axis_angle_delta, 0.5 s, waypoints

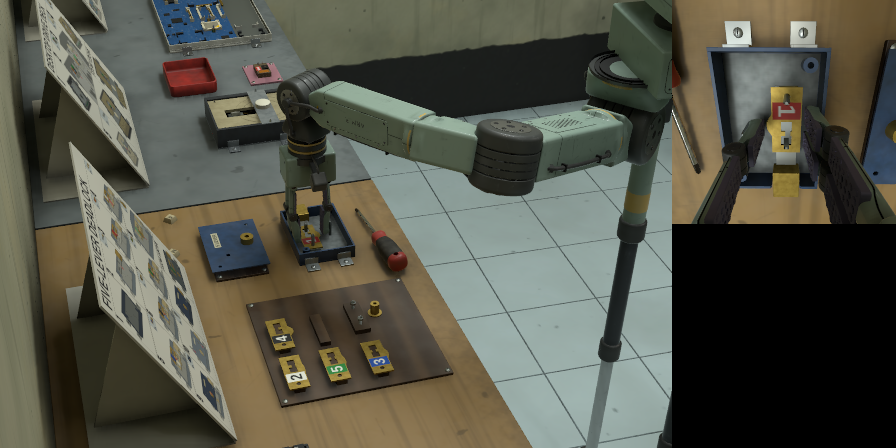R 744 -53 25, -1 0 -100, 100 9 -1, 38. Base. Camera 982 1520 1063, -15 -82 -55, -98 18 -1

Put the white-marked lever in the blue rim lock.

position: 1.8 6.6 4.5; rotation: 0.07 -1.00 0.00 14.4; gripper: 4.9
base: 0.0 0.0 0.0
